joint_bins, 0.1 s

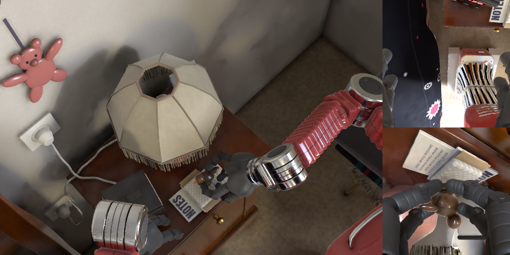R joints 100 21 -63 123 -126 95 144, 579 34 732, 53 35 -77, -55 83 0, 3, tips 18 -11 143, 18 7 142, -18 21 146, -18 -22 146. L joints 158 50 -98 98 -58 110 -37, 522 269 908, 0 0 -100, 0 -100 0, 126, tips 18 74 147, 18 -74 147, -18 -74 147, -18 74 147. Torso joints 90. Camera 275 285 1941, 33 -23 -91, -69 -72 -6

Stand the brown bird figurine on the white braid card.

128 128 125 127 126 126 131 2 128 128 128 128 128 128 128 128 128 128 128 128 128 128 128 128 128 128 128 255 128 128 128 128 128 128 128 128 128 128 128 128 128
